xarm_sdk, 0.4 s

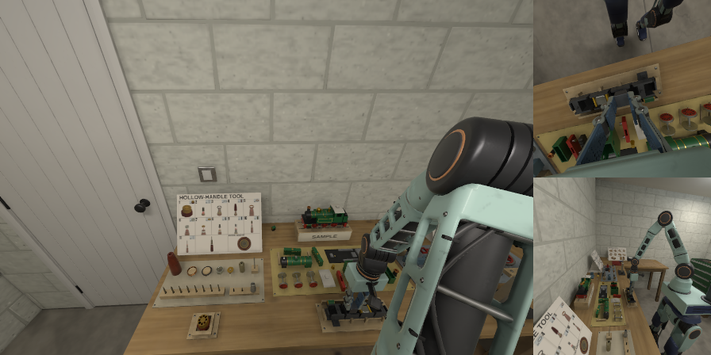R 333 -177 86, 1 0 -100, -2 100 0, 26. Base. Camera 11 132 759, 88 -3 -48, -3 -100 0
arm.set_servo_cartesian([332.6, -176.6, 85.6, -179.7, 0.5, -179.1])
arm.set_gripper_position(159)
base.move(0.0, 0.0, 0.0)

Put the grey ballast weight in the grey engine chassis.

arm.set_servo_cartesian([332.6, -176.7, 78.1, -179.7, 0.5, -179.1])
arm.set_gripper_position(92)
